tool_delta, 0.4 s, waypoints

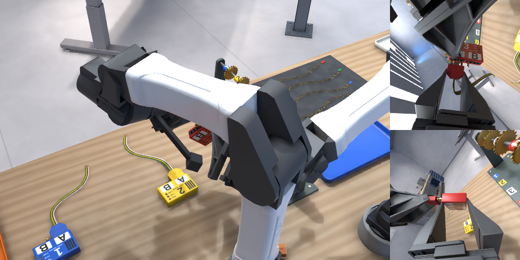R 53 576 602, -63 24 74, 67 65 36, 50. L -2 537 599, 50 46 73, -71 70 5, 34. Camera 757, 0 70 72, 100 1 0

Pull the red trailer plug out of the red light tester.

R491555517492504483490 L464521470491489513490
